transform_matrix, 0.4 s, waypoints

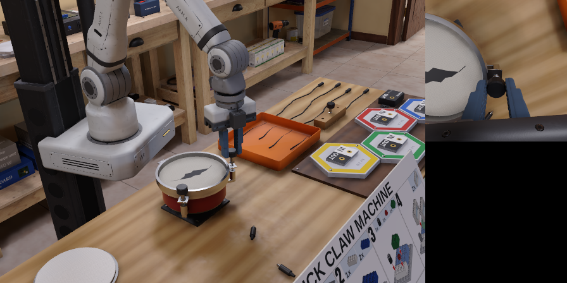R 485 -137 131, 0 0 -100, 66 75 0, 24. Base. Camera 823 -1017 673, -35 80 -48, 93 37 -5
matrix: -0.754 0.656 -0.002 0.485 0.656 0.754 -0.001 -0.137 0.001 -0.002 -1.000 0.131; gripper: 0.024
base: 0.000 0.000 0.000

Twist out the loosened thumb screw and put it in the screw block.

matrix: -0.708 0.706 0.000 0.497 0.706 0.708 -0.002 -0.103 -0.001 -0.001 -1.000 0.186; gripper: 0.000
